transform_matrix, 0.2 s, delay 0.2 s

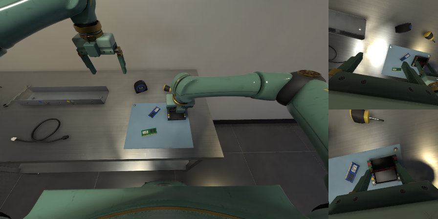R 468 -68 41, 31 2 -95, 3 -100 -1, 69. L 530 209 217, 0 0 -100, 0 -100 0, 110. Camera 152 -1 477, 58 -1 -81, -2 -100 0
right matrix: 0.949 0.031 0.314 0.468 0.026 -0.999 0.020 -0.068 0.314 -0.011 -0.949 0.041; gripper: 0.069
left matrix: 1.000 0.000 -0.001 0.530 0.000 -1.000 0.000 0.209 -0.001 0.000 -1.000 0.217; gripper: 0.110

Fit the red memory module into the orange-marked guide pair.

right matrix: 0.949 0.031 0.315 0.468 0.026 -0.999 0.021 -0.068 0.315 -0.012 -0.949 0.034; gripper: 0.064
